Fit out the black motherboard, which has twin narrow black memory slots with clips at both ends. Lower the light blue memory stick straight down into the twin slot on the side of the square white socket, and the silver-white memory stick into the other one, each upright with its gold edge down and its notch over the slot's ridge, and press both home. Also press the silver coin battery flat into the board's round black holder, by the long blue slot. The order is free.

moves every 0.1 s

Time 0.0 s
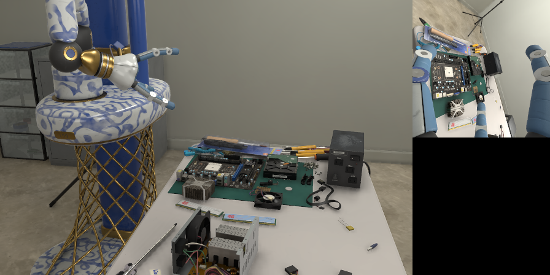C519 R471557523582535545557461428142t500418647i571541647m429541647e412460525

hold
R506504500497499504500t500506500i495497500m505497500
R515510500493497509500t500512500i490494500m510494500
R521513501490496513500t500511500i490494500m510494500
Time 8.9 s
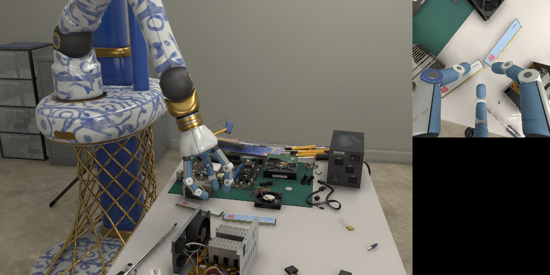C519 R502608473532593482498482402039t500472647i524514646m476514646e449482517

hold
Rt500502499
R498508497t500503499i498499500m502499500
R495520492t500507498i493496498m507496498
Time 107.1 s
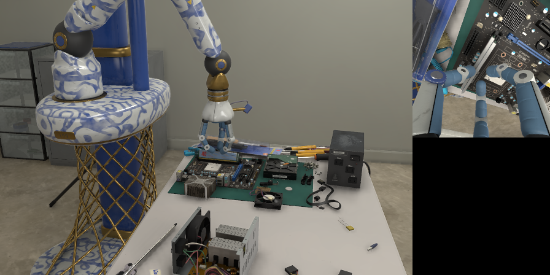C519 R506611545500600500472500404015t500483643i513507643m487507643e464480540

R502495501t500498503i502501504m497502504
R501496501t500497504m495503505
R500498500t500502499i497499499m503499499
Rt500501500i499500500m501500500
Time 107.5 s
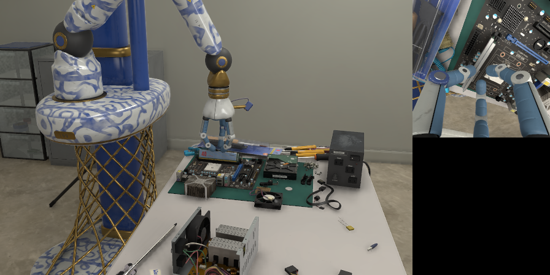C519 R507610545500600500472500404019t500482646i515508646m485508646e463479540

Rt500503499i495497498m504498498
Rt500507497i491495496m508495496
Rt500499500i500500501m500500501
R498502501503499499500t500502499i498499499m502499499
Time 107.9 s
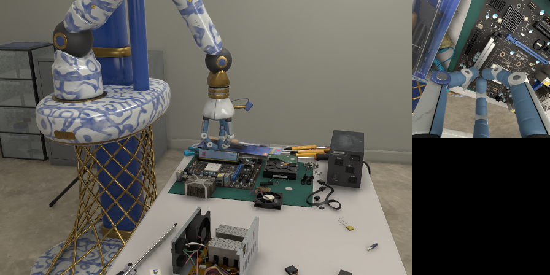C519 R507610545500600500472500404007t500487644i509505644m490506644e463479540

R496504502506499498500t500497502i506503503m495503503
R496505501507500498500
R498505499507500498500t500498502
R499503497506500498500
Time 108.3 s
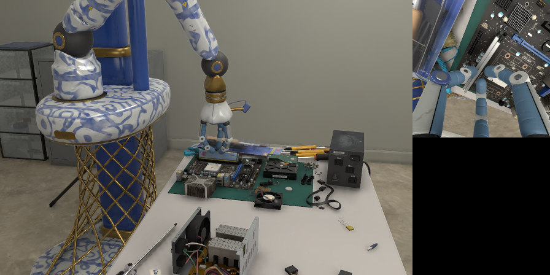C519 R506612546503600509473509404015t500484646i513508646m487508646e461481533

R499502495505500499500t500502500i499500500m501499500
R498501495504500499500t500503499i496498499m503498499
R499501496t500502500i498499500m501499500
R499501497502500499500t500499500i496498500m503498500
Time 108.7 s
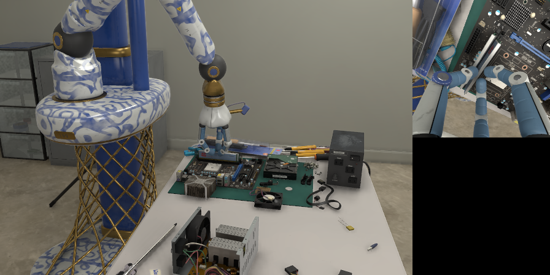C519 R505612544505599514473515405011t500486646i511507646m488507646e459482527

R499500498502500500500i497498501m503498501
R499500498502500500500i496498500
Ri496497500m504498500
Ri495497500m505497500
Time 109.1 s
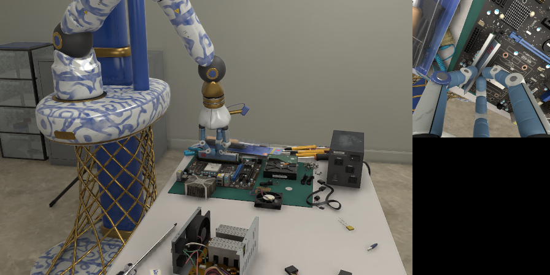C519 R505612544505598517473518405008t500484646i508505647m491505647e458483525

Rm505497500
Ri499499499m501499499
R500500500t500505498i494497496m506497496
Rt500502500i497499499m504499499
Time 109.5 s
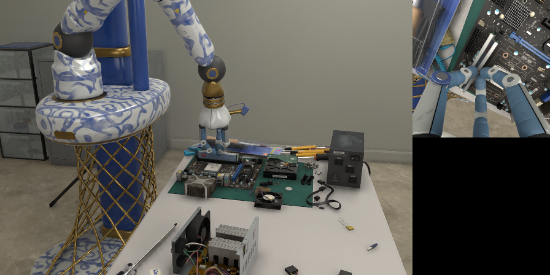C519 R505612544505598517473518405004t500485646i506503647m493503647e458483525

Rt500504501
hold
R500499500t500500501i505504499m495504499
R500494501t500493500i509507499m491506499
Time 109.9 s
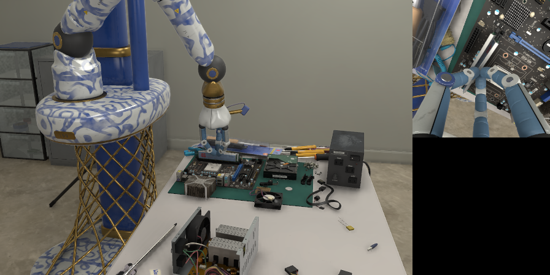C519 R505612544505598517473518405002t500488647i507503647m493503647e458483525

R499489501t500492500m491506499e493494498
R499485501t500494500i506504500
R499485501501501499500t500499500
R500490501
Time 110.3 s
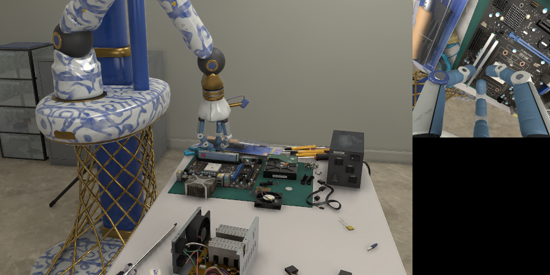C519 R505607544505598517473518405020t500481647i515509646m485508646e454479524

hold
hold
hold
hold
Rt500491503i508505503m492505503
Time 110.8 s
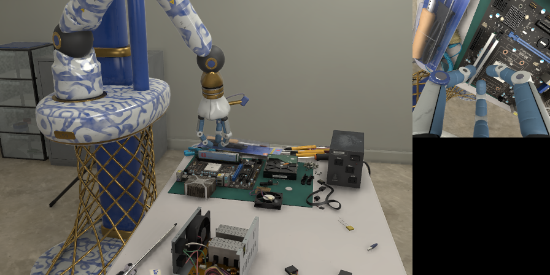C519 R505606544506598518473519406020t500482647i515509646m484509646e453479524

Rt500471506i526515506m474515506
Rt500454503i544525503m456525503
Rt500449497i547527497m453527497
Ri534520494m466520494
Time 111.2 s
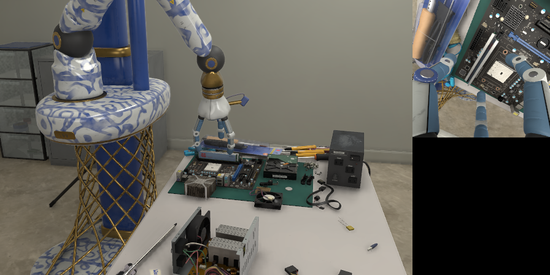C519 R505606544506598518473519406106t500439651i553531652m447531652e453479524

Rt500479495
Rt500490497
Rm498501499
Rt500498500
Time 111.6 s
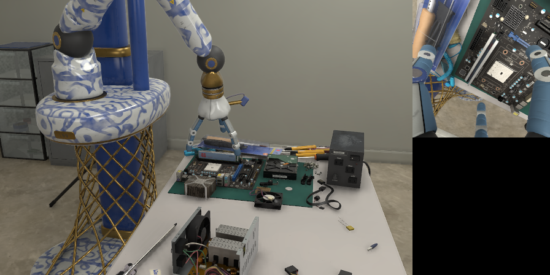C519 R505606544506598518473519406142t500417646i570541647m429541647e453479524

Rt500501500
Rt500507501i498498500m502499500
Rt500513500i493496500m507496500
Rt500512500i490494500m510494500
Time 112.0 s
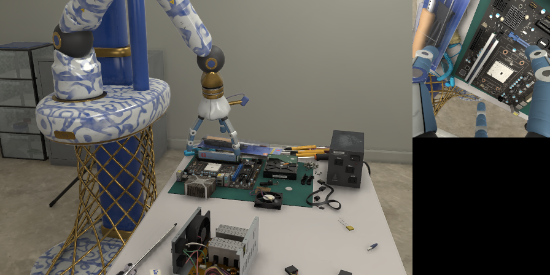C519 R505606544506598518473519406140t500424647i568539647m432539647e453479524

Rt500509500i490494500m510494500
Rt500506500i490494500m509495500
Rt500505500i490494500m510495500
Rt500505500i490494500m510494500
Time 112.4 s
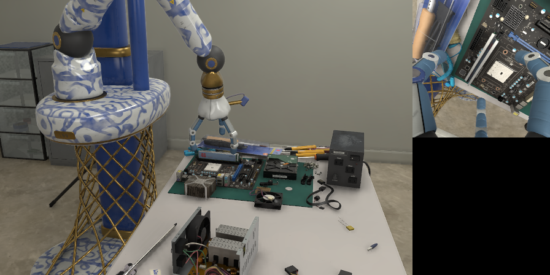C519 R505606544506598518473519406116t500433647i557533647m443533647e453479524

Rt500506500i490494500m510494500
Rt500507500i490494500m510494500
Rt500508500i490494500m510494500
Rt500508499i490494497m510494498
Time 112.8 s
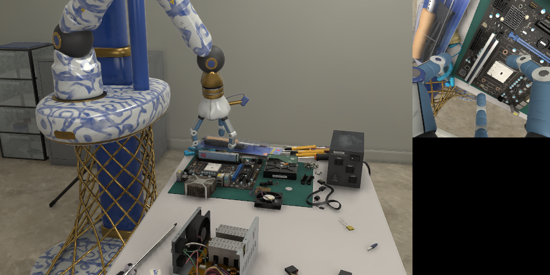C519 R505606544506598518473519406093t500441647i545526647m455526647e453479524

Rt500508500i490494493m510494494
Rt500508500i490494489m510494490
Rt500508500i489494488m511494487
Rt500511494i490494492m510494491
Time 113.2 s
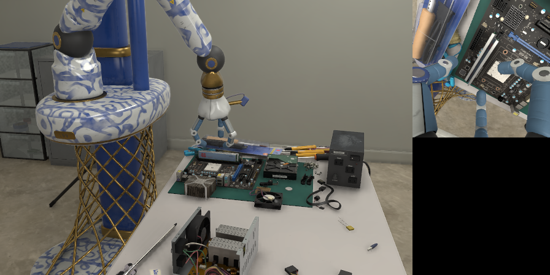C519 R505606544506598518473519406062t500452647i530517637m469518637e453479524

Rt500512491i490495496m510495495
Rt500512489i491495499m509495499
Rt500512491i489494500m511494500
Rt500510494i496497500m504497500
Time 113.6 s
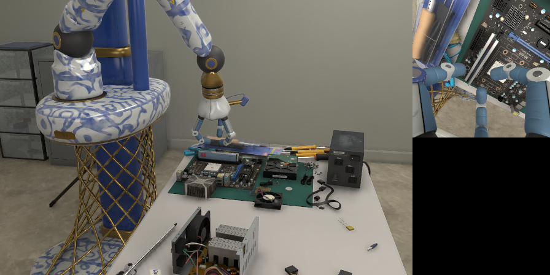C519 R505606544506598518473519406039t500466637i520512633m479512633e453479524

Rt500507497i495497500m505497500
Rt500505499
Rt500505500m503498500
Rt500506500
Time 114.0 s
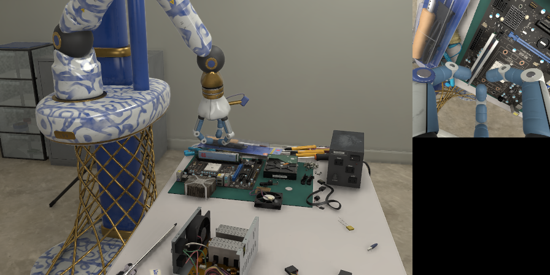C519 R505606544506598518473519406023t500476633i514508633m485509633e453479524

Rt500506500
Rt500505500
Rt500500499
Rt500502499i496498498m504498498
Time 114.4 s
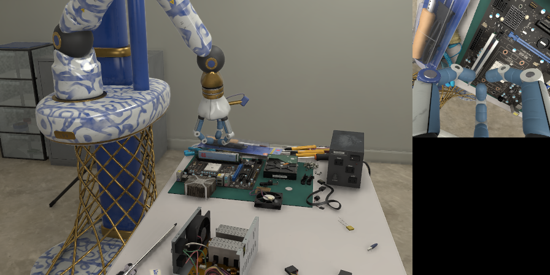C519 R505606544506598518473519406018t500482633i514508633m486508633e453479524

Rt500502500i500500499m500500499
Rt500502500i498499499m502499499
R500501500t500502501i502501501m498501501
R500503500
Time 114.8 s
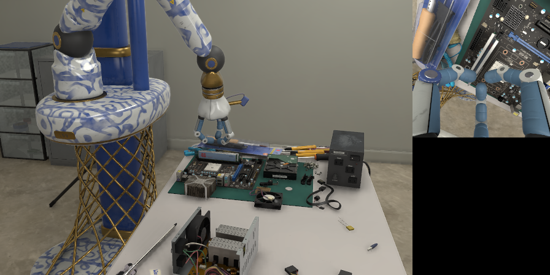C519 R505606544506598518473519406014t500483632i513507632m488507632e454479524

R500504501
R500504501
R499504500
R499505499
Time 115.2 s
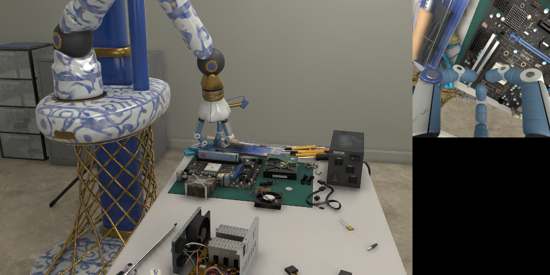C519 R505608544506598518473519406016t500484633i514508633m486508633e455480524

R500506500
R501506500
R500506500
R500506500
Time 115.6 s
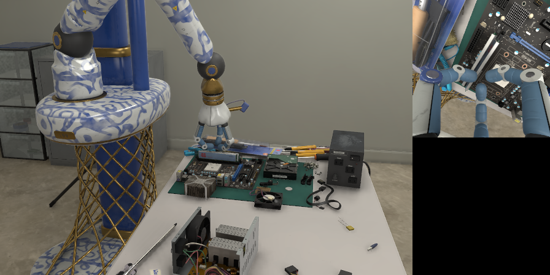C519 R505611544506598518473519406016t500484633i514508633m486508633e456482524

R500507500
R500506500
R499503500
hold
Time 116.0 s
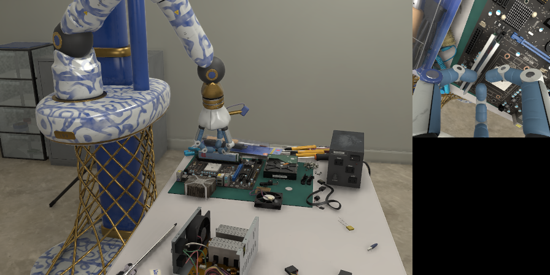C519 R505613544506598518473519406016t500484633i514508633m486508633e458484524

R500500500
hold
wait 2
R500502501500499501500t500499500
R499505502501499501500
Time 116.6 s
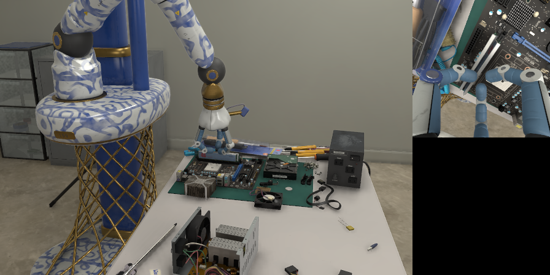C519 R505614545505598518473519405016t500484633i514508633m486508633e458484524

R499505501
R500504501
R500503501
R500503501
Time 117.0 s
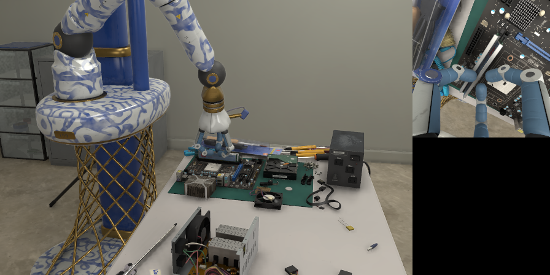C519 R505616545505598519473519406017t500483633i514508633m486508633e459486523

hold
hold
hold
Rt500505500i496498500m504498500
hold
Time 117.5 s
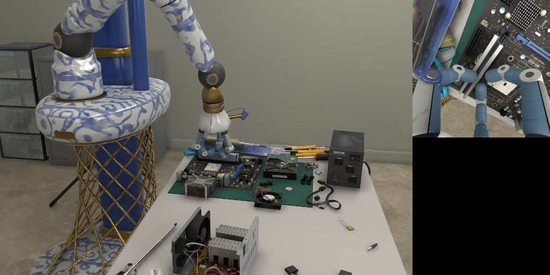C519 R505616545505598519473519406013t500485633i513507633m487507633e459486523

Rt500505500i495497500m505497500
Rt500505500i495497500m505497500
Rt500499500i495497500m505497500
R500500500t500499499i495497499m500500499
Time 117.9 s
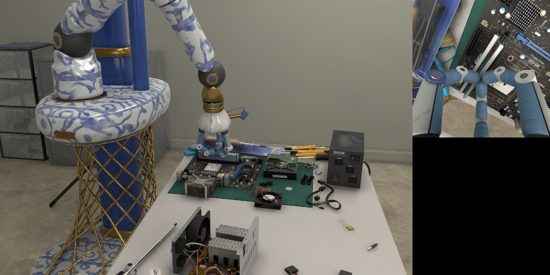C519 R505616545505598519473519406005t500488633i508505634m492505634e459486523

Rt500501499i499499499m501499499
Rt500504498i497498497m503498497
Rt500506498i496497496m506497497
Rt500505498m505496496
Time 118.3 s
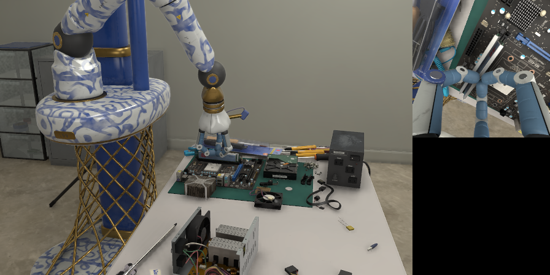C519 R505616545505598519473519406004t500488633i507505633m493505633e459486523

Ri495496495m505496496
Rt500505497i495495495m506495495
Rt500506496i494495494
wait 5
R500499500
hold
R500498500
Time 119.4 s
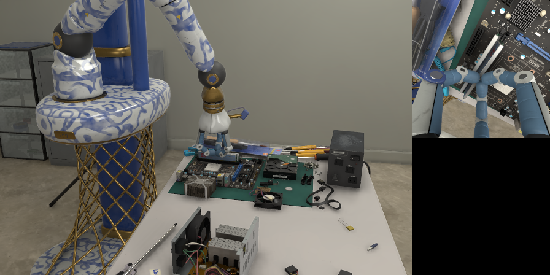C519 R505616545505598519473519406003t500489633i507506633m493505633e459486523

hold
R500498500
R500498500
R500498499
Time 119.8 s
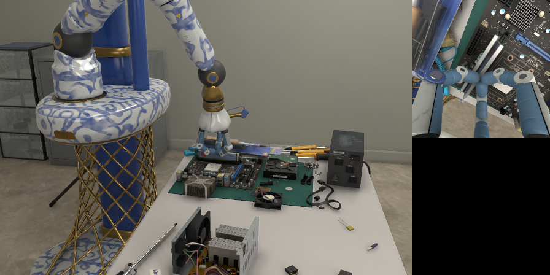C519 R505615545505598518473519406003t500489633i507506633m493505633e459485523

R501498499m506494494
hold
R500499500
hold
hold
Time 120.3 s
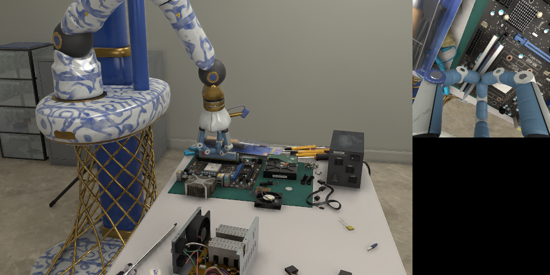C519 R505615545505598519473519406003t500489633i507506633m493505633e459485523

R501499500499499502500
R502498499497499505500
R503498499496500506500
R503497500496500506500
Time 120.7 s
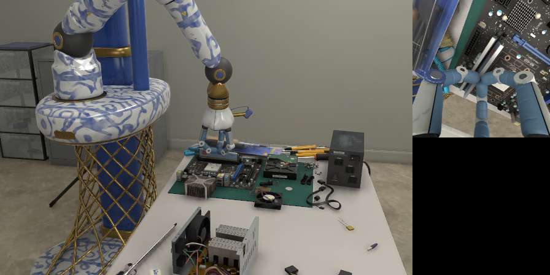C519 R506614545498599515473513405003t500489633i507506633m493505633e461485526

R502498500496500505500
R502498500496499504500
R501499500
Rm505493495
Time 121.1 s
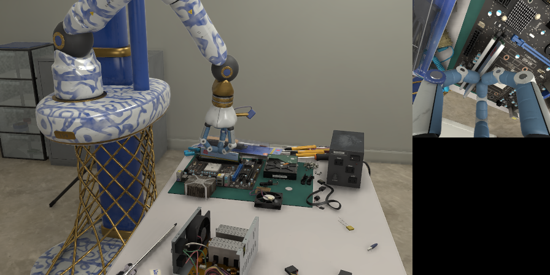C519 R507614544493599510473508404003t500489633i507506633m493505633e464486530

hold
hold
R500500500
R499501500
hold
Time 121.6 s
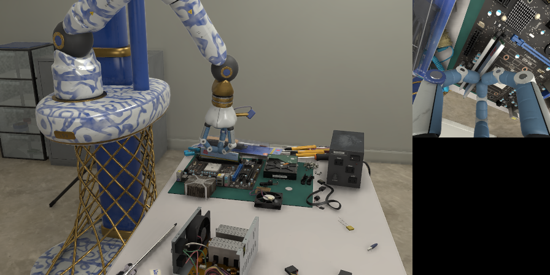C519 R507614544494599510473508404003t500488633i507506633m493505633e464486530

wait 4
R499502500
hold
hold
hold
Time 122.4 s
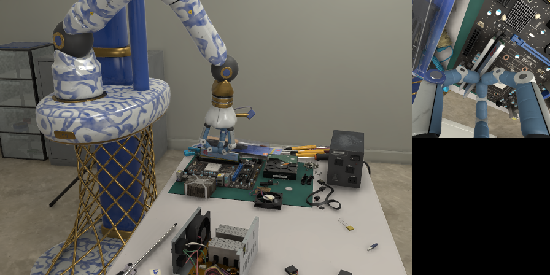C519 R507614544494599510473508404003t500488633i507505633m493505633e464486530

R500501500500501500500
hold
R500502500500501500500
hold
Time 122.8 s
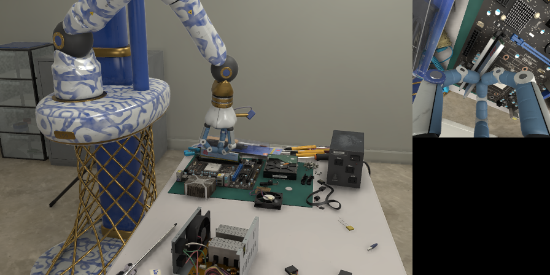C519 R507614544494599510472508404003t500488633i507505633m493505633e464486530

R500502500
hold
R500503500
hold
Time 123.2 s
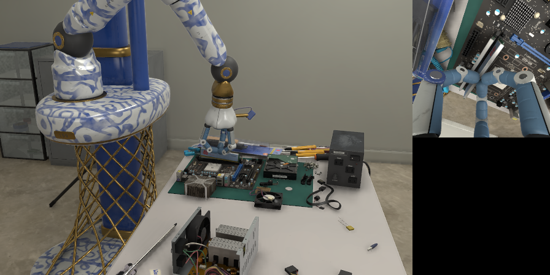C519 R507614544494599510472508404003t500488632i507505633m493505633e464486530

hold
hold
hold
R500502500
R499502500499500499500
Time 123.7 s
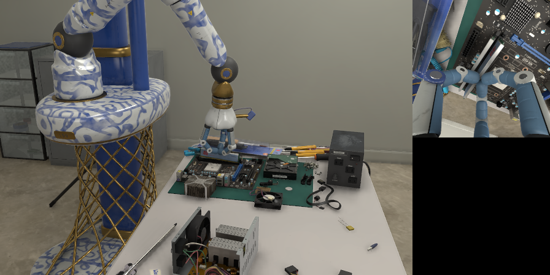C519 R507614544494599510472508404003t500488632i507505633m493505633e464486530

R499503500499500498500
R499503501499500498500
R499503501499500498500m504492495
R499504501499500498500
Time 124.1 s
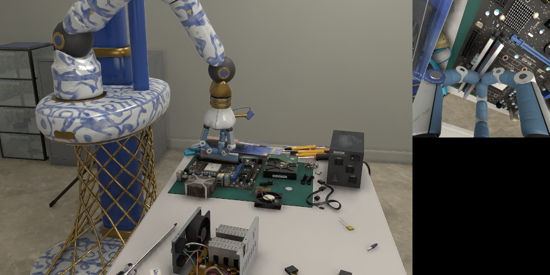C519 R506615544497600509472508404003t500488632i507505633m493505632e464485531

R499504501499500498500
R498504501499500499500
R498504501499500499500
R498504501499500499500
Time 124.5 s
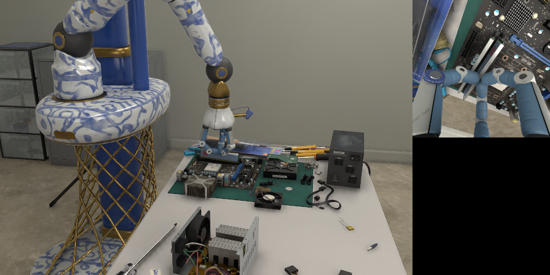C519 R506615544499600507472507404003t500488632i506505632m493505632e464484532

R498504501499500499500
hold
R499504501
hold
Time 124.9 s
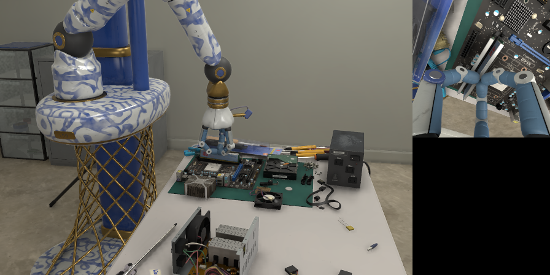C519 R506615544500600507472506404003t500488632i506505632m493505632e464484533

Rt500508496i493494494m505491495
R499503501500499500500t500511494i489492490m509488491
R499503502500498500500t500512493i488491489m511487490
Ri488491488
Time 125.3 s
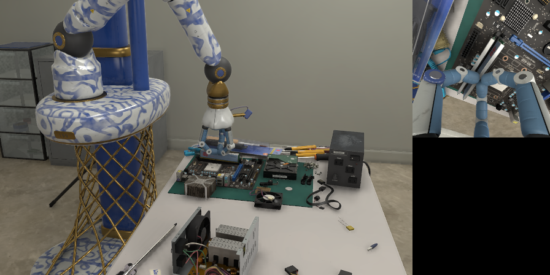C519 R506615544500600507474506404003t500488632i506505632m493505632e464484533

hold
R499504502
hold
R499505501
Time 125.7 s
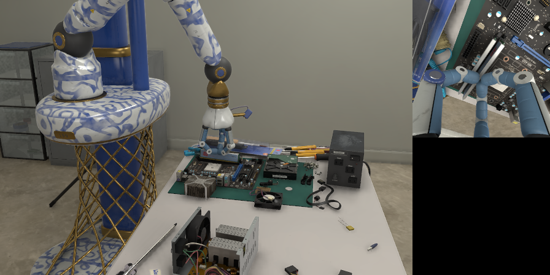C519 R506615545500600507474506404003t500488632i505505632m493505632e464484534

R499506501
R499507501
hold
Ri489491489m513491489
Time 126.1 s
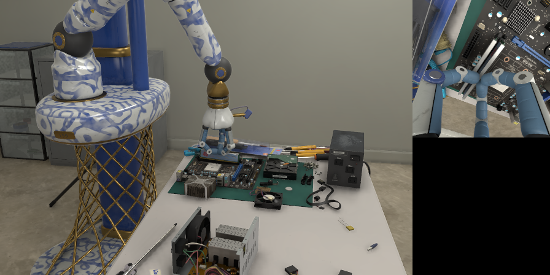C519 R506615545500600507474507404003t500488632i505505632m493505632e464484534

hold
hold
hold
R499505499500498500500t500514492i486489487m515489487
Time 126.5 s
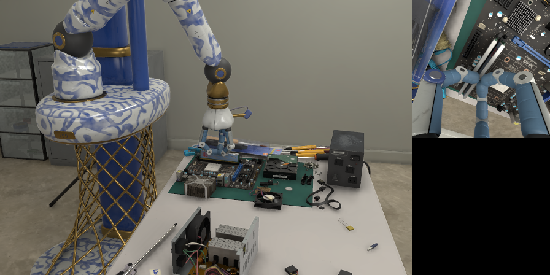C519 R506616545500600507474507404003t500488632i505506632m494506631e464484534

R499504499499497499500t500514491i486489486
R499504499499498499500m515489486
R499505500500498499500
R499506499
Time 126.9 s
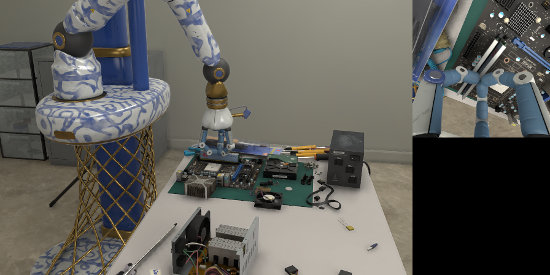C519 R506616545502600506477507403003t500488632i505506632m494506631e464484534

hold
R499507500
hold
R499507500
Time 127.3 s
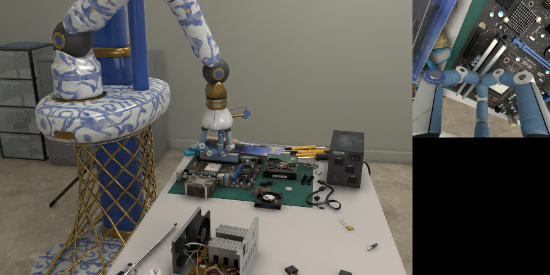C519 R506616545502600506477507403003t500489631i505506632m494506631e464484534

hold
hold
R500507500502500500500t500517488i482486480m520487480
R500508500505501500500t500518487i481486479m521486479
R500508500507501499500
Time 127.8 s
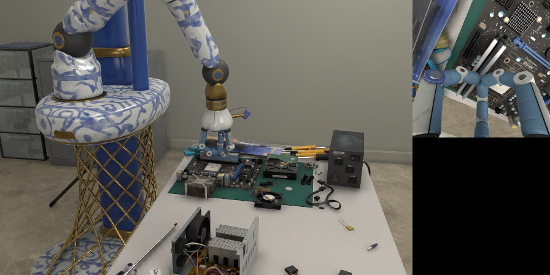C519 R506616545503599510477510403003t500489631i505506632m494506631e463485530

R500509500507501499500
hold
R500509501
R500509502
